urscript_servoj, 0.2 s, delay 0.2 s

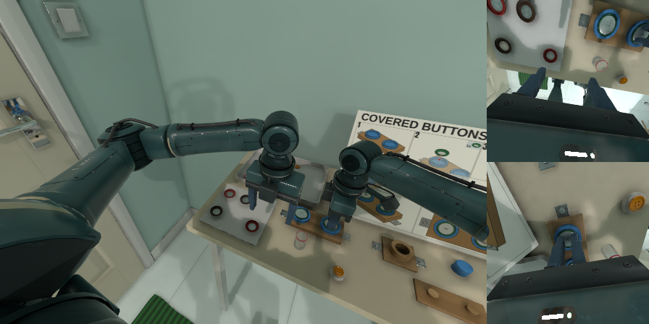R joints 79 11 -87 73 79 -87 151, 511 -12 40, 0 0 -100, -100 -2 0, 13. L joints 77 38 -75 113 82 -100 73, 409 129 111, 1 0 -100, 1 -100 0, 80. Torso joints 327. Base. Camera 106 41 489, 70 37 -60, 47 -88 0
servoj([1.3781, 0.1894, -1.5185, 1.2712, 1.3870, -1.5258, 2.6270]) # right
rq_move(224) # right
servoj([1.3354, 0.6661, -1.3038, 1.9677, 1.4384, -1.7479, 1.2699]) # left
rq_move(70) # left
set_torso([0.327])
set_base([0.000, 0.000, 0.0000])

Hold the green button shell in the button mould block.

servoj([1.4131, 0.1994, -1.5168, 1.2922, 1.4170, -1.5454, 2.6367]) # right
rq_move(132) # right
